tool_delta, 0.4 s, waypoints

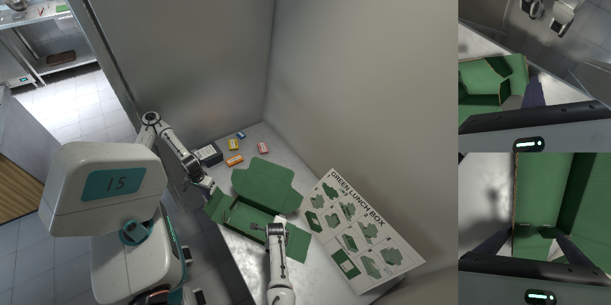R 165 1004 319, 15 95 27, 43 -31 84, 122. L -147 985 501, 17 98 -8, -88 19 44, 0. Base. Camera 1066, -3 78 62, 100 4 0

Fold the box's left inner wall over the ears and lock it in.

R501490507518500501506 L499498501500500500500 B500500500
